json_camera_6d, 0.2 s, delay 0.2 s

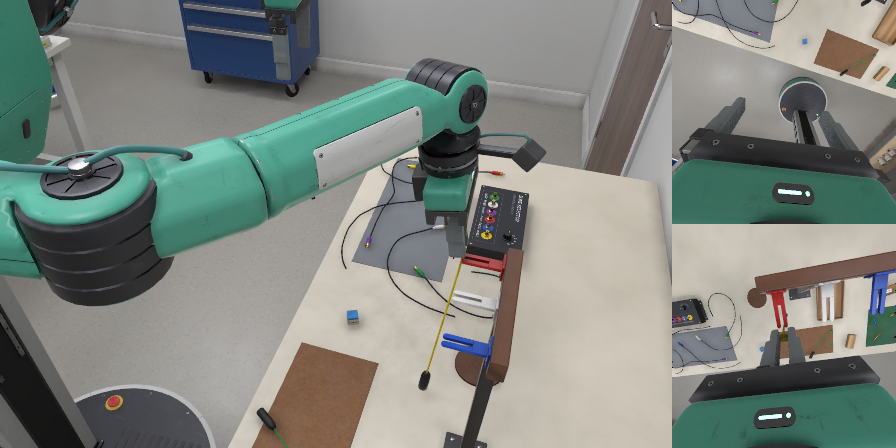R 158 24 736, 20 78 60, -30 63 -72, 12. L -67 -271 911, 1 76 66, -21 64 -74, 110. Camera 1707, -1 -75 -66
{"right": {"position": [0.158, 0.024, 0.736], "rotation": [0.931, 0.036, -0.364, -0.304, 0.628, -0.717], "gripper": 0.012}, "left": {"position": [-0.067, -0.271, 0.911], "rotation": [0.977, 0.134, -0.167, -0.214, 0.642, -0.736], "gripper": 0.110}}

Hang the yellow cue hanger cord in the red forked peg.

{"right": {"position": [0.173, 0.032, 0.737], "rotation": [0.930, 0.035, -0.365, -0.304, 0.627, -0.717], "gripper": 0.000}, "left": {"position": [-0.067, -0.271, 0.911], "rotation": [0.977, 0.134, -0.167, -0.214, 0.642, -0.736], "gripper": 0.110}}
